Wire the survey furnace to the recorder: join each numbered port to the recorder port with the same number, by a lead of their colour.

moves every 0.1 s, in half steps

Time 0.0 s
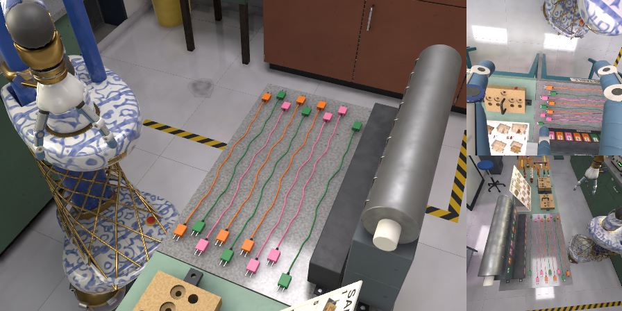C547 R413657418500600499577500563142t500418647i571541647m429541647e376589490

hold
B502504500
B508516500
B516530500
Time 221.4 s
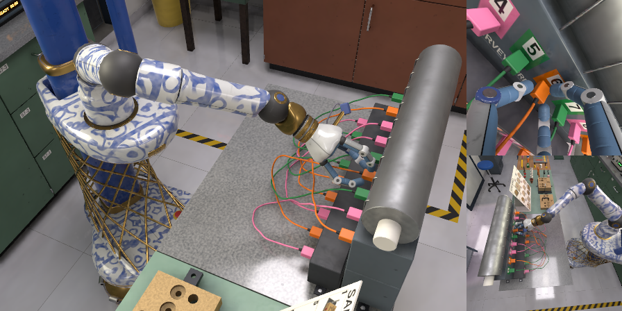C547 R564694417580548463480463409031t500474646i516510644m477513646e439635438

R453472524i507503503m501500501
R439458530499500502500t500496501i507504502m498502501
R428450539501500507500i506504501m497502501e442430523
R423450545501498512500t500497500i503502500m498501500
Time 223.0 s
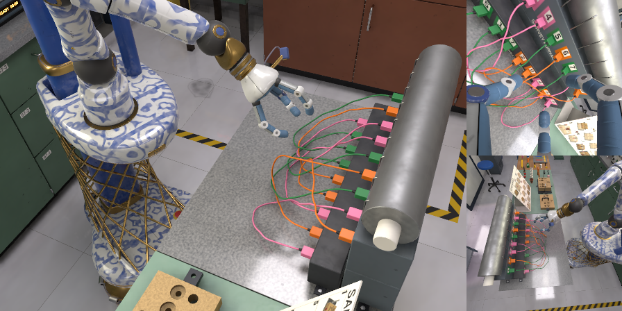C547 R527673440569564465490461408070t500457647i537521647m463522647e411598465

hold
hold
hold
hold
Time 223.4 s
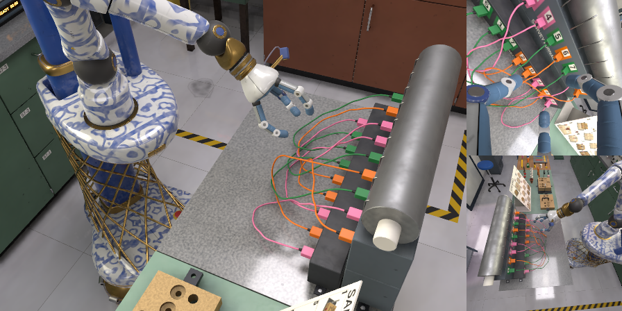C547 R527673440569564465490461408070t500457647i537521647m463522647e411598465

done
